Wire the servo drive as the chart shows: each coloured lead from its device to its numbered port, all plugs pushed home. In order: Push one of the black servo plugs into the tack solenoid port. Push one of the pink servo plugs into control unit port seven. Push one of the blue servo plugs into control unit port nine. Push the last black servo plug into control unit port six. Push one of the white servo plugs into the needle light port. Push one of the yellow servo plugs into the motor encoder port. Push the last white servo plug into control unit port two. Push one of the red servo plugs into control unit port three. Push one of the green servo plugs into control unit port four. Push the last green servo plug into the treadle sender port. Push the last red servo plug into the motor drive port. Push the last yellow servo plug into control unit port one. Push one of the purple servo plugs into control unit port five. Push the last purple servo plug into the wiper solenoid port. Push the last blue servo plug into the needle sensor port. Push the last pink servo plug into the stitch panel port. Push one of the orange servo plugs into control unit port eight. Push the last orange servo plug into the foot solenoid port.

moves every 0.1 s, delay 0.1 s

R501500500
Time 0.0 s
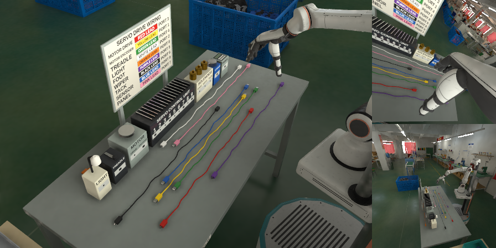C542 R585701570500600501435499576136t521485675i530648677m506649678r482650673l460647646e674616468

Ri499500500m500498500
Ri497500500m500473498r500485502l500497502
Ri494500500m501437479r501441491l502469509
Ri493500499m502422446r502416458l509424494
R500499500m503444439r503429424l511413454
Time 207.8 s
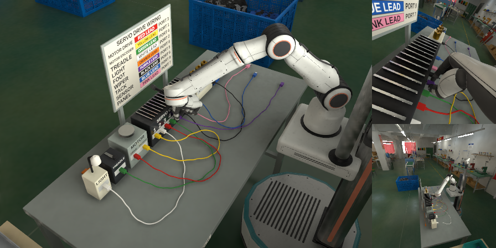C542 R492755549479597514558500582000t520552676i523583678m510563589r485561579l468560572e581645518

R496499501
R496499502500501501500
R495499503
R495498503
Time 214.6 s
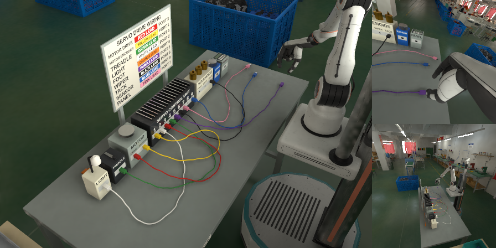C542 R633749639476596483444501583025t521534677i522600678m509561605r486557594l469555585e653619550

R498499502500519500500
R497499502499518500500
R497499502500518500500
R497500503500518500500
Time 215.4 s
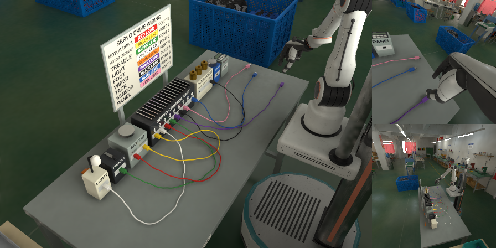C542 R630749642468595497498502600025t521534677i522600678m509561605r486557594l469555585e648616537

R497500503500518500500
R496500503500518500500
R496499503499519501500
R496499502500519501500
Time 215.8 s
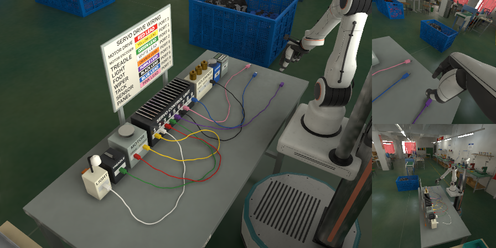C542 R629749644468594506526503596025t521534677i522600678m509561605r486557594l469555585e647616534

R497499502500518500500
R497500499499518500500
R498500495499518500500
R498500492499518500500
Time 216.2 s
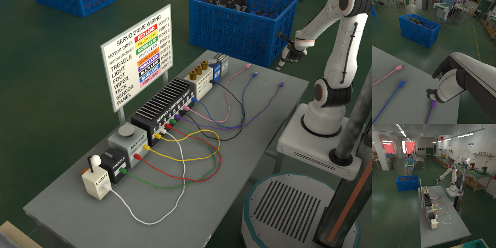C542 R628749645469594513549504587025t521534677i522600678m509561605r486557594l469555585e646616533

R499500491499518500500
R499500490499518500500
R499500490499518501500
R499501490499518500500
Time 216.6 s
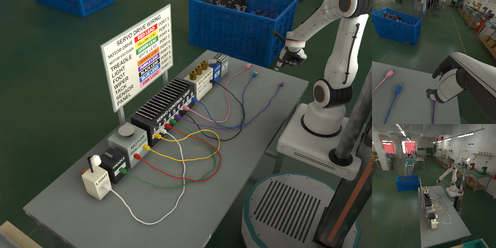C542 R628748641474594522574505567025t521534677i522600678m509561605r486557594l469555585e645616531

R499501491498518500500
R498500491498518500500
R498500492498517500500
R498500492498518499500
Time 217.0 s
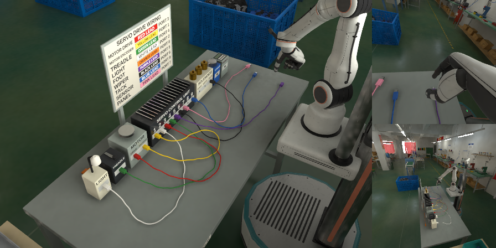C542 R628748637479594527589506546025t521534677i522600678m509561605r486557594l469555585e643616533

R498500493498518499500
R499501493498518500500
R499500493498517500500
R498500493498518499500
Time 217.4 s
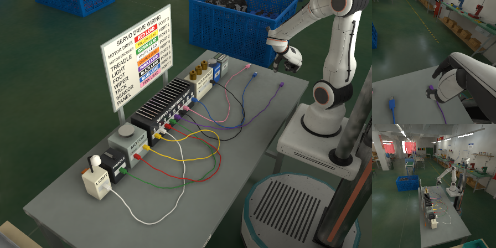C542 R628748633489595530599506516025t521534677i522600678m509561605r486557594l469555585e639617539

R498500494498518499500
R498500495498518499500
R499500495498518499500
R499501495498518499500
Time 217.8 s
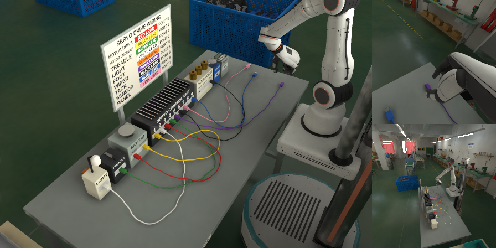C542 R627748630499596529599505488025t521534677i522600678m509561605r486557594l469555585e634619546

R499502495498518499500
R499507496498518499500
R499513496498517499500
R500521497499512500500
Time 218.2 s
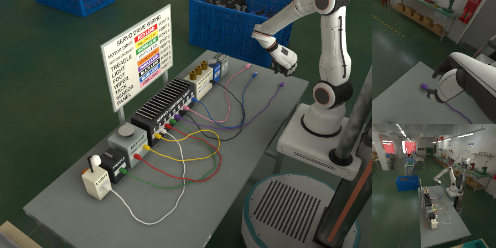C542 R627751628509596526592502461025t521534677i522600678m509561605r486557594l469555585e629623555

R501525498499506500500
R501517499
hold
R500498500500500501500
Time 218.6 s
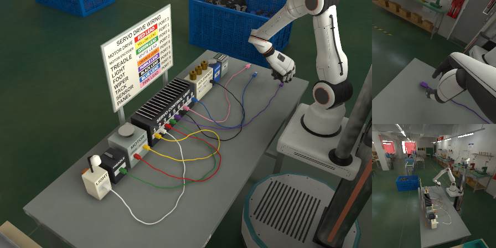C542 R627759627512597523588501453025t521534677i522600678m509561605r486557594l469555585e626626560

hold
R501501500t500504500i500497500
R503506503501500500500t500506500i500495500
R505512506501501500500t500506500i500494500
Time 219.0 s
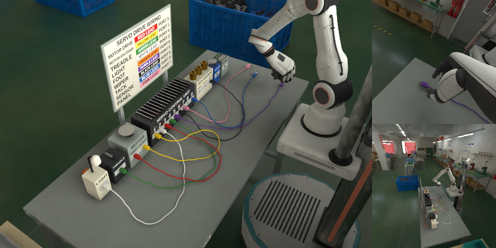C542 R627759627511597523588502452024t521535677i522599678m509561605r486557594l469555585e626625560

R506514507t500505500i500494500
R505513506500501500500t500505500i500494500
R503512504t500505500i500494500
R501511501t500505500i500494500
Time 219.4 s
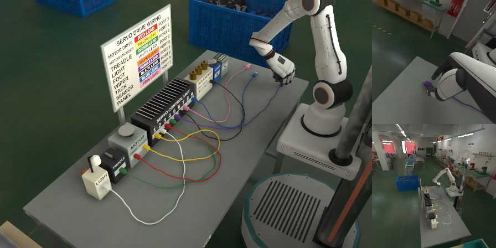C542 R630765630512596524587502451012t521543677i522591678m509561605r486557594l469555585e624629566

R501508499t500505500i500494500
R501505498t500505500i500494500
R500503499t500505500i501494500
R500503499t500505500i501493500
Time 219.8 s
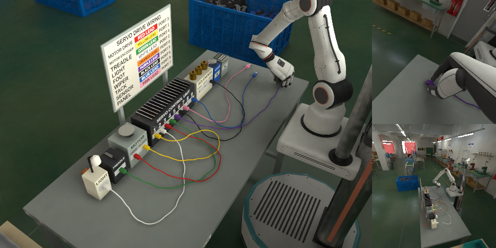C542 R630769630512596524587502451003t522549677i522584679m509561605r486557594l469555585e623630568

Rt500504498i501495498
Rt501512496i502487495m500500497r500500497l501501497
Rt502520493i503481492m500500495r500500496l501501496
Rt502522492i503480492r500500496
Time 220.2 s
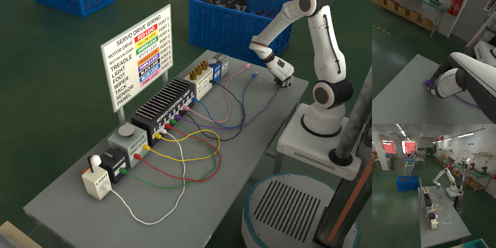C542 R630769630511596524587502451001t522550677i523582678m509562604r486557592l470556583e623630568

Rm500500495r500500496l501501496
R501500499t502521493i503480493m500500496r500500496
R501497499m500500496r500501496l501501497
R500486500m500500496r500501496l500501497
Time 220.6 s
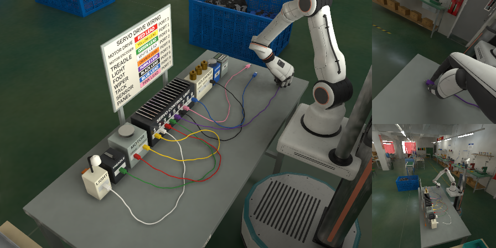C542 R630769630511596524587502451000t522550676i523581678m509562598r486557588l470557579e623630568

R499472500t501515495i502486495m500500496r500501496l500501497
R496460498500498500500t501513496i502488496m500500496r500501496l500501497
R491457497500494500500t501511497i501490497m500500496r500501496l500501497
R482466494500489500500t502513496i502488496m500500496l500501497
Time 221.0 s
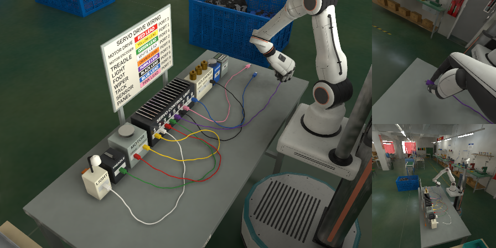C542 R629758630511596524588502452001t521550676i522582678m509562594r486558583l470558575e626626561

R474480491500486500500t502515496i502486495m500501497r499502498
R469490491500483500500t502517495i503483494m500502498
R469495491500482500500t502519494i503482493r499502499
R469496491500483500500t503522493i504480493
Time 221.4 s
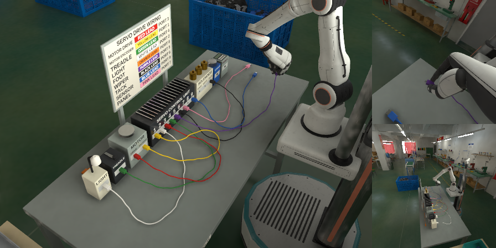C542 R618748627505597526596502472001t521550676i523582678m509564590r486560580l469559572e628621551

R469496490500483501500
R468497490500483501500
R468497490500483501500t503520493
R468496490500483501500i502479492
